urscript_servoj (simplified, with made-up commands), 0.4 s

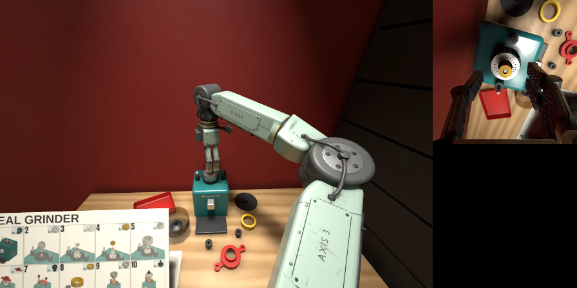R joints 23 115 -79 86 -66 101 122, 701 215 235, 1 0 -100, -81 -59 0, 65. Torso joints 600. Base. Camera 242 30 578, 83 29 -47, 33 -94 0
servoj([0.4063, 2.0056, -1.3847, 1.5023, -1.1463, 1.7677, 2.1229])
rq_move(116)
set_torso([0.600])
set_base([0.000, 0.000, 0.0000])

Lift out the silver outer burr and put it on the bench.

servoj([0.4256, 1.9593, -1.4250, 1.5724, -1.1839, 1.7047, 2.1454])
